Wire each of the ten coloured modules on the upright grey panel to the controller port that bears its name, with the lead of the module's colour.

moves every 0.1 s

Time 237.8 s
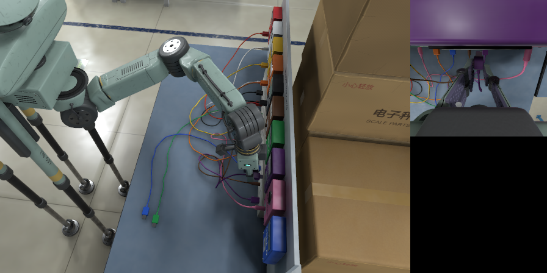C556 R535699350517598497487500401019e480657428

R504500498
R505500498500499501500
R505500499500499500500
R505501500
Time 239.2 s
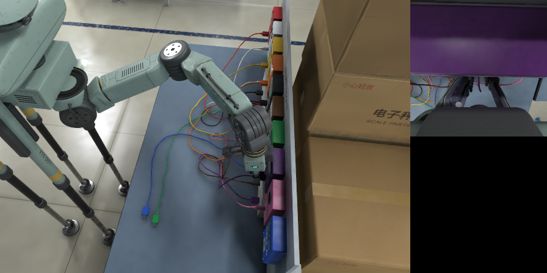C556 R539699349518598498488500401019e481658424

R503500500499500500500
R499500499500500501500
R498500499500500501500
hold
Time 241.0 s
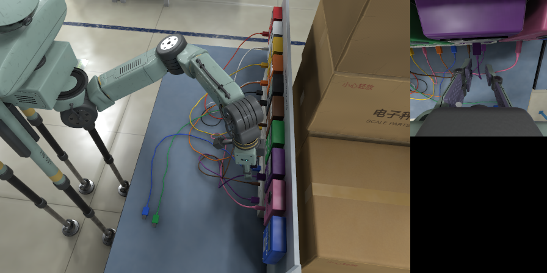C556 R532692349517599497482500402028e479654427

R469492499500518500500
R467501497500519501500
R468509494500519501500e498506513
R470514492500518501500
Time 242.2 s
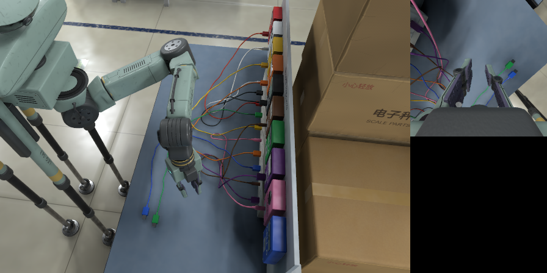C556 R489708341509598486414501449028e479666438

R466519491500519501500e504511498
R467518492500519501500
R469517492500518501500
R469519491499519500500
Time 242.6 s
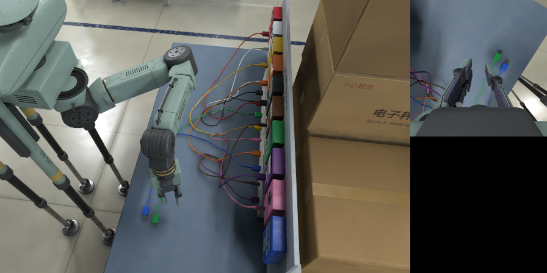C556 R475716337504599484403500475028e481671436

R470519492499518500500
R470520493500518500500
R477523494500518500500e504511491
R484526495500517501500
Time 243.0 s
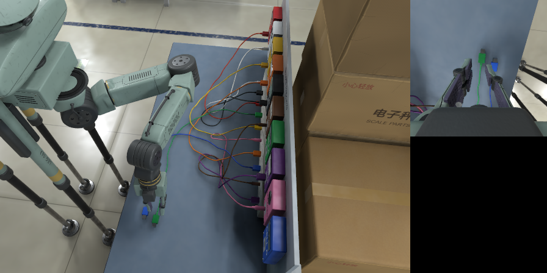C556 R462727334499598483400500507028e483677432

R491525498500512501500
R497521500500506500500
R500512500500502500500
hold
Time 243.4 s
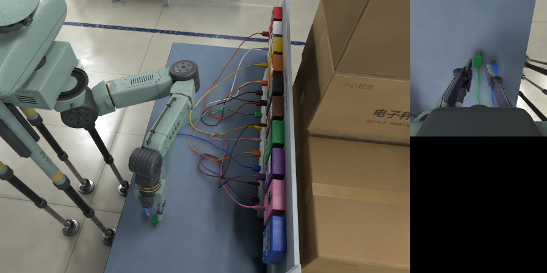C556 R460734333497598483401500516028e484683431

R500500500
hold
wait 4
R501507501500499500500
R502514502500498500500
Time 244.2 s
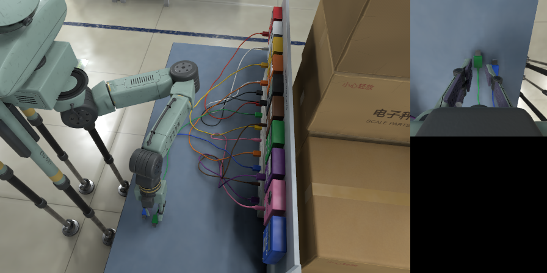C556 R460736334497598483401500514028e484683431

R502514502
R501511501
R500507500
hold
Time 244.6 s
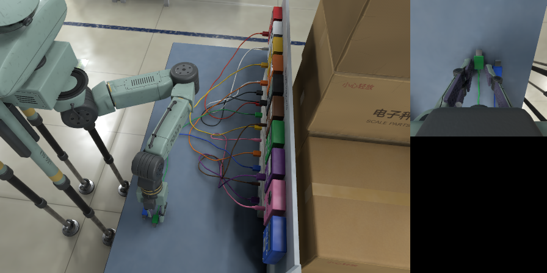C556 R461740334498598483401500514028e484686432

R500501500500500500472
hold
hold
hold
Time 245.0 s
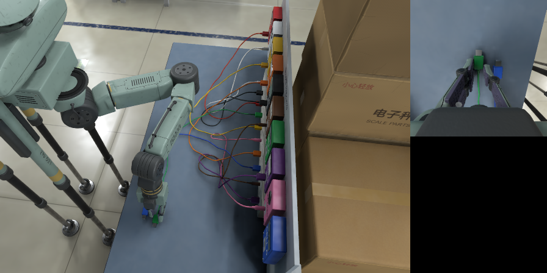C556 R461740334498598483401500514020e484686432

hold
hold
hold
hold
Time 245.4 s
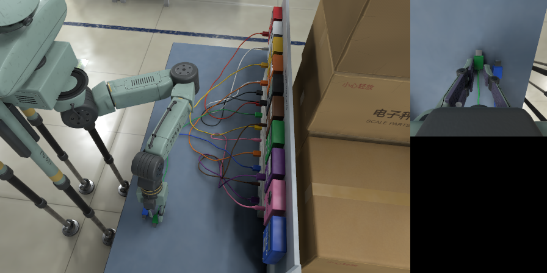C556 R461740334498598483401500514019e484686432

R499489500
R500477500500497500500e500486500
R503467501500491500500e499479502
R506465504500485500500e497477504
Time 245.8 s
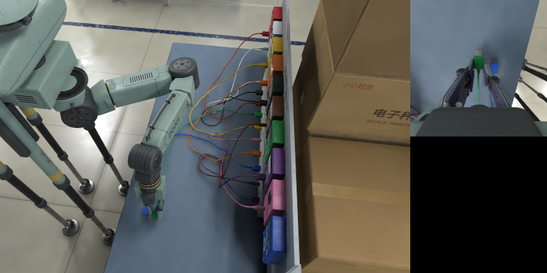C556 R461729335499598482400500504019e483681432

R514468510500483500500e494481512
R522474516500482500500e491485518
R527478520500481500500e489488522
R529480521500481500500e489490521
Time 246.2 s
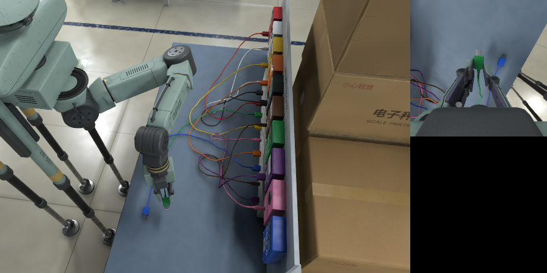C556 R471718342504598483403500476019e480673439

R530481523500482500500e488491521
R531482524501482500500e488490520
R531482524501482500500e488489518
R532482524500481500500e488490516
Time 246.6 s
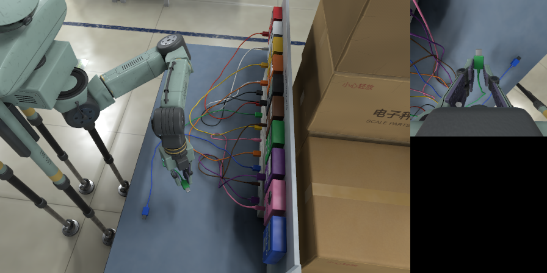C556 R485709352508599485413500450019e475669448

R532482523500481500500e489490514
R532481523500482499500e489488511
R532481524501482499500
R531482524501481500500
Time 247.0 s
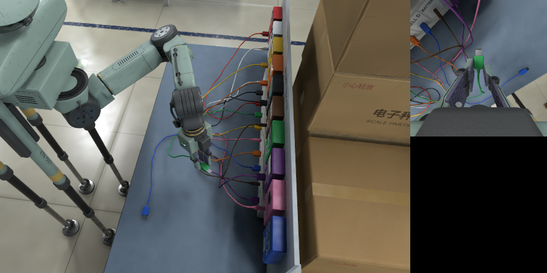C556 R498702361512598487428500430019e470665454

R531482523500481500500
R531483523500482499500
R531484522500482499500e494487502
R532488519500481500500e497487498
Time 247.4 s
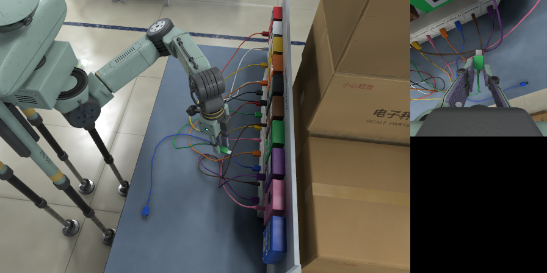C556 R511695371515598491451499413019e467660456

R534495514500481500500
R537503509501482499500
R536511502501483499500
R533515497500484499500e511501484
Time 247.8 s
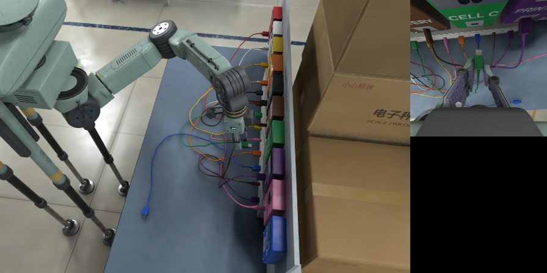C556 R529696375516599497480500402019e470659451

R527513496500490499500
R519508497500496499500
R510504498
hold
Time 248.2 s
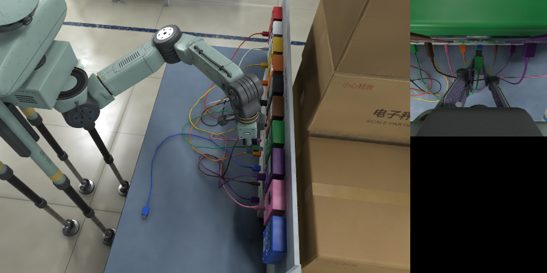C556 R536699374517599498487500401019e473660446

hold
R500500499
hold
R500500500500499500500
hold
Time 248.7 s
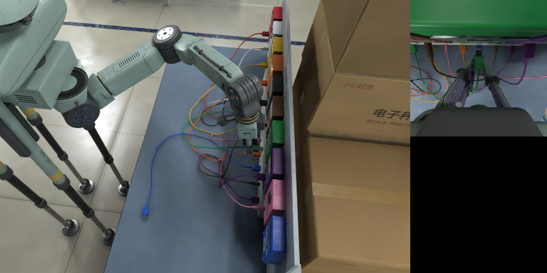C556 R536699374517598498487500401019e473660446

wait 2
R501500500
R504500499
R505501499
R505501499
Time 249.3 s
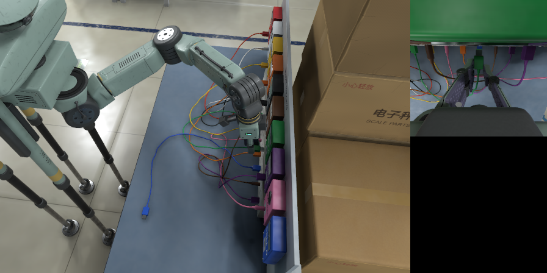C556 R537699374517599498487500401019e474660445

R505500499500499500500
R506500499
R506500500500500499500
R506501500
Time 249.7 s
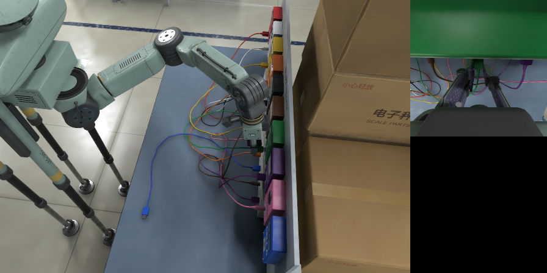C556 R539699373517599498488500401019e475660444

R507501500500500498500
R508501499
R508501499500500498500
R510501499
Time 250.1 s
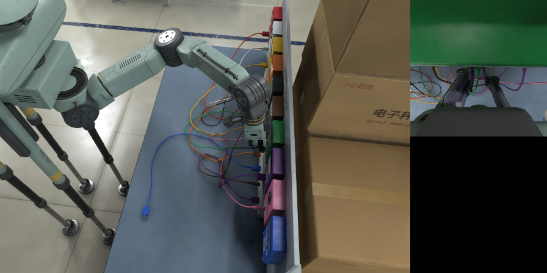C556 R541699373518598498488500401019e475661443

R512501499499500497500
hold
hold
R503500500500500500500
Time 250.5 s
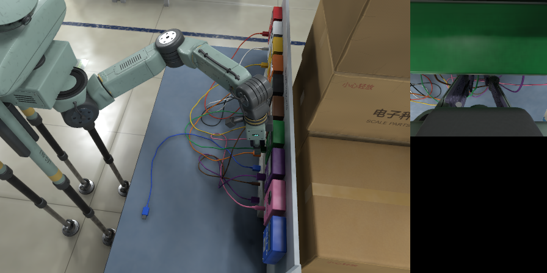C556 R542699373518598498488500401019e476661442

R499500501500500501500e499496499
R499500501500500501500
R499500501
hold
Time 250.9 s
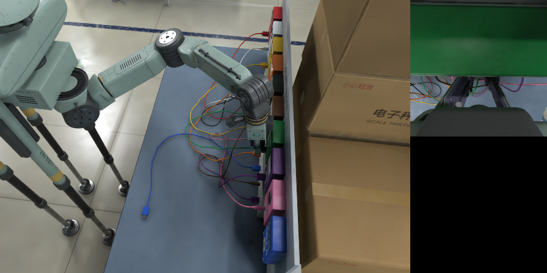C556 R542699373517599498488500401019e475660442

hold
R499500500500500501510
R499500500500500501509
hold
hold
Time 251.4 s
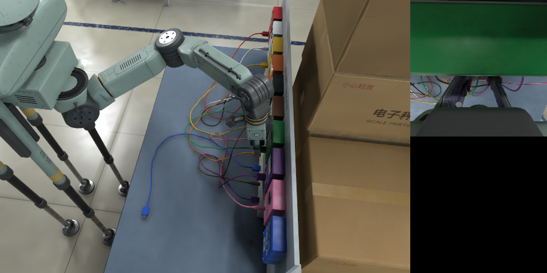C556 R542699373516599498488500401028e475660442

hold
hold
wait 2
R492490501500501500500
R483480502500503500500
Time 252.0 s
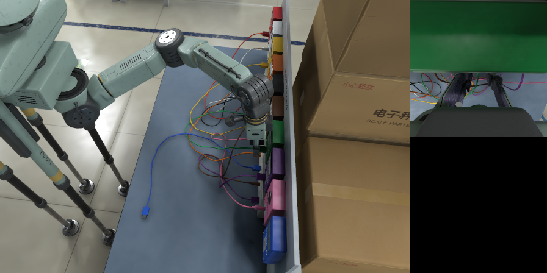C556 R541699373516599498488500401028e475659442

R473477502500509500500
R467481500500515500500e488492516
R464492495500518500500e489497517
R463503490500518500500e493504514
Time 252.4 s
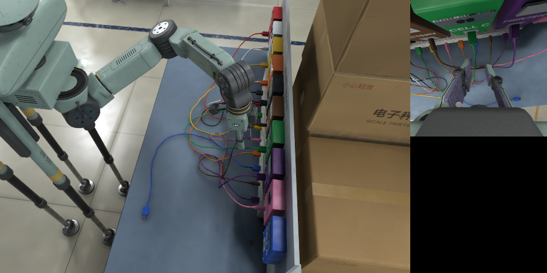C556 R527690373516599494468500405028e470656449

R462512486500519501500e497510511
R464515485500519501500e499511508
R464517484500518501500e500511506
R463518483500518501500e502513504
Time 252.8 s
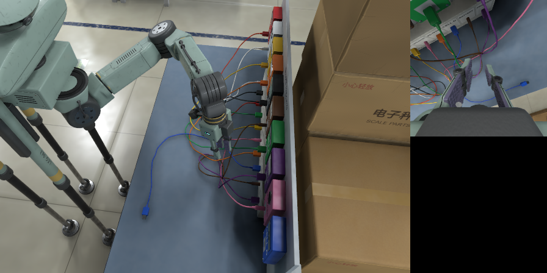C556 R510696367514599490443500418028e469661453

R463518483500518500500e503513502
R462518482500519500500e504512500
R462518482500519501500e505512499
R462518483499518501500e505512498
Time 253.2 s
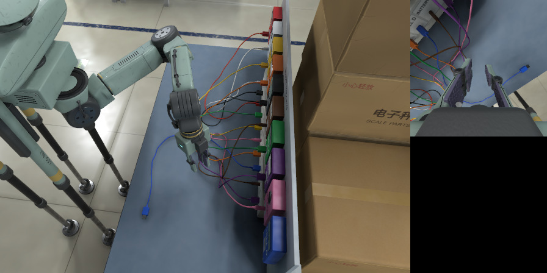C556 R496703360512599488425501434028e471666453

R462518483499518501500e506512496
R463517484500518501500e508511492
R462518483500519501500e509510489
R462518483500519500500
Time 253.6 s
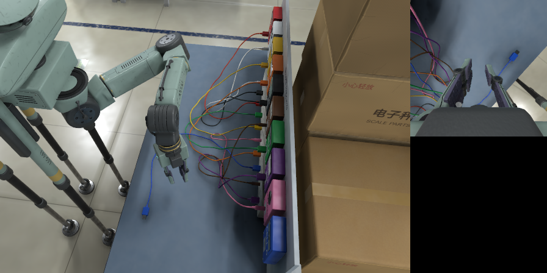C556 R479711353507599485409500458028e474670450

R463518483500519500500
R464517484500518501500
R465518484500518501500
R467519485499518500500
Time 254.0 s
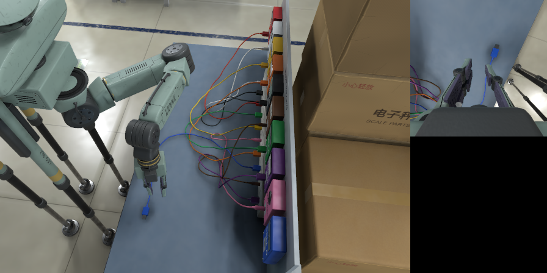C556 R461720345502599483401500488028e479675442

R471524487499518500500e509512483
R478527491500516501500e507513487
R488526495500512501500e504514493
R496522498500507500500
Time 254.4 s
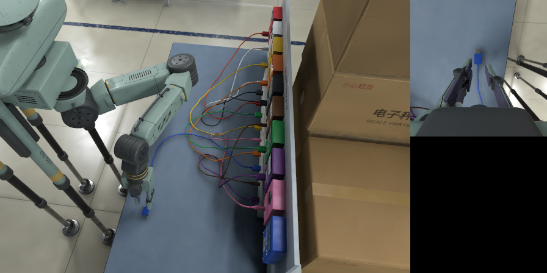C556 R451731341498599483401500512028e482680436

R500512500
hold
hold
hold
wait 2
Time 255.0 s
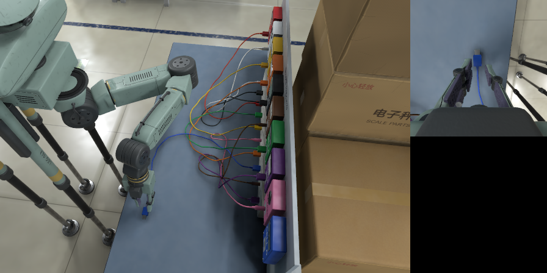C556 R451734341498599483401500514028e482682436

R501508500499499500500
R502514500499498500500
R502514500
R501512500
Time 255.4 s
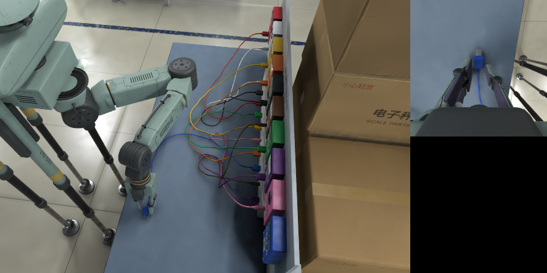C556 R452739341498598482401500513028e482685437

R500507500
hold
hold
R500502500500500501472
hold
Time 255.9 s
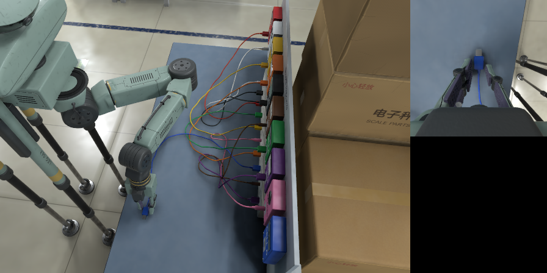C556 R452740341498598482401500513028e482686437

hold
hold
hold
hold
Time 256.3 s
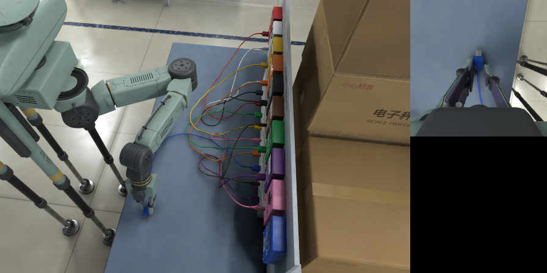C556 R452740341498598482401500513020e482686437

hold
hold
R498490500
R498478500500498500500
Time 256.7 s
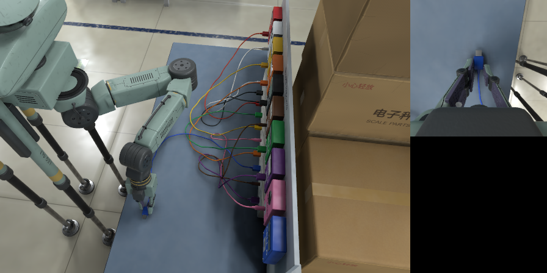C556 R452738341498598482401500513019e482685437

R502469499501491500500e501479496
R506465496501485500500e501474495
R514468491500483500500e500476491
R521473486500482500500e501479489
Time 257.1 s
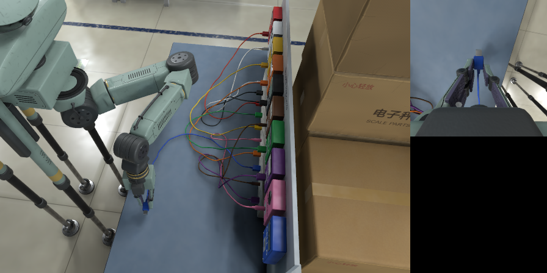C556 R455724339502598483400500493019e482675435

R526477483500481501500
R529479481500481500500
R531481480500482499500
R532482479499482499500
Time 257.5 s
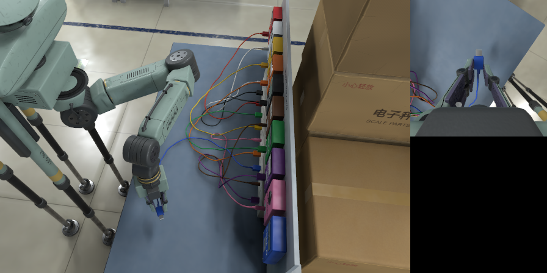C556 R465716332505599484405500469019e483668427

R532482480499482500500e500483483
R532481480500482500500
R532481479500481499500
R531482479500481499500
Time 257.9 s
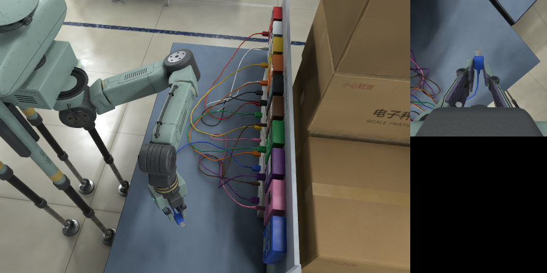C556 R480707322509599486417499444019e483661418

R532481480500482499500
R532481480499482499500e498486476
R531482480499482499500e497486475
R532483480500481499500e496488472
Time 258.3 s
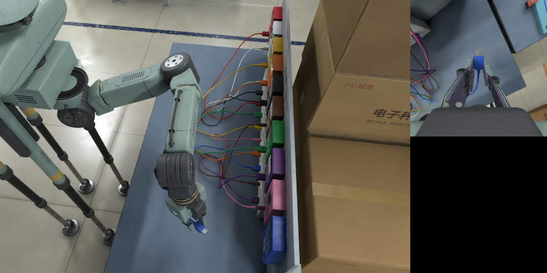C556 R495698312513599489439499421019e482655407

R532485481500482499500e496491471
R533488482500482499500e496494471
R534496486500482499500e497497474
R537504488500481499500
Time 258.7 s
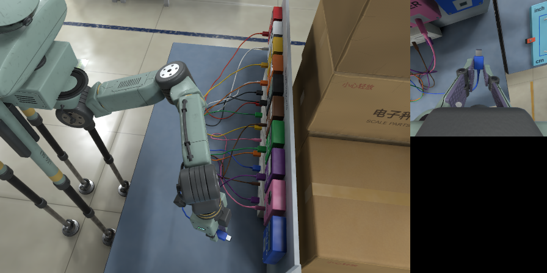C556 R510693304516599494464500407019e481653394

R536511492499482499500
R533515495499485499500
R527513497500490499500
R520509498500495500500
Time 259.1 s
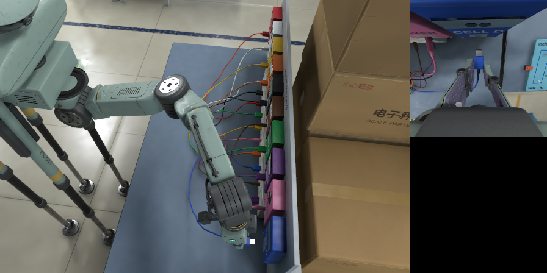C556 R524698302517599497486500401019e481657385

R510505499
hold
R500500500
hold
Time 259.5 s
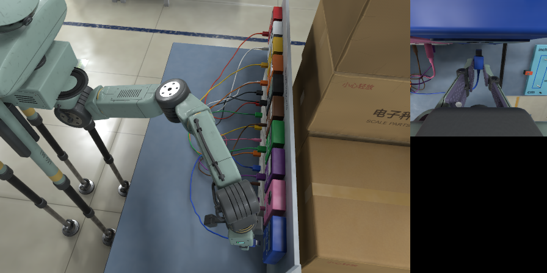C556 R527699301517599497487500401019e481658384

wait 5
R501500500
R504500499
R505501499500499499500
R505501499
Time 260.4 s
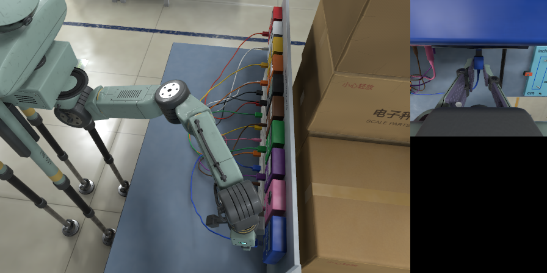C556 R528699301517599497487500401019e481658383

R505500499
R505500499
R505500500500500499500e499497497
R506501500500500498500e499497499
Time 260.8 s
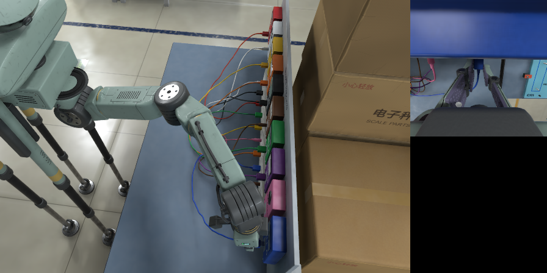C556 R530699301518598498488500401019e480658382

R508501500e499499499
R509501501500500498500
R509501501
R511501501
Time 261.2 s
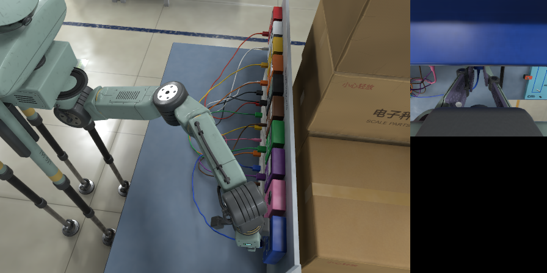C556 R531699300518598498487500401019e480658381

R513501500
R513501500499499497500
hold
hold
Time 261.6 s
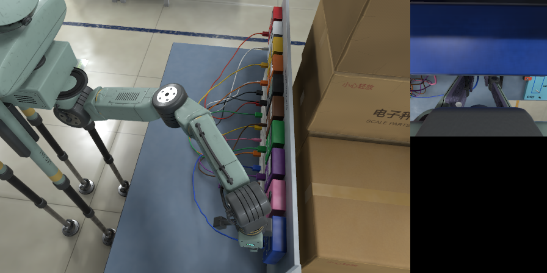C556 R532699300518598498487500401019e480658379

hold
R504501500500500499500
R499500500500500501500
R498500500
hold
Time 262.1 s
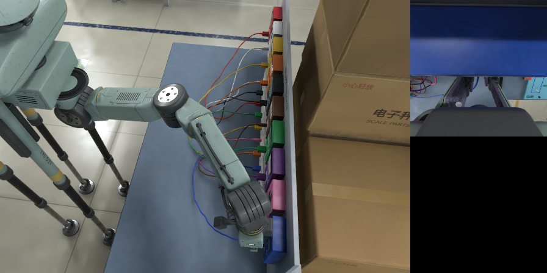C556 R532699300517598498487500401019e480658380

hold
R500500500500500500500
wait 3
R499500500500500500510
R499500500500500500509
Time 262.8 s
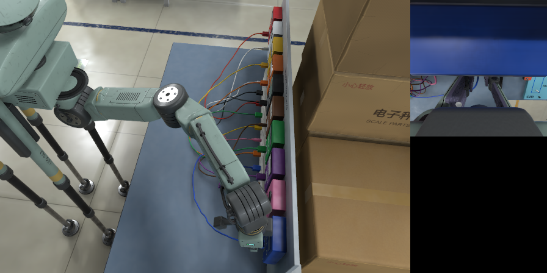C556 R532699300518598498487500401020e480658380

hold
hold
hold
hold
R491489501500500501500
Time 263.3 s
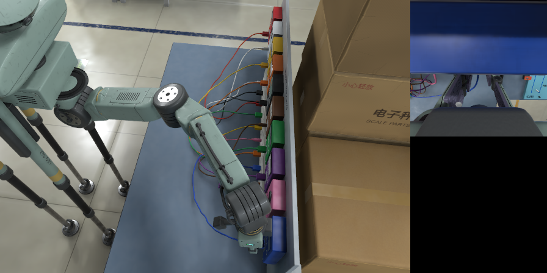C556 R532699300518598498487500401028e480658380

R482479502500500500500
R472473508500500498500
R467474516500500497500e498479531
R468478528500500496500e498478542
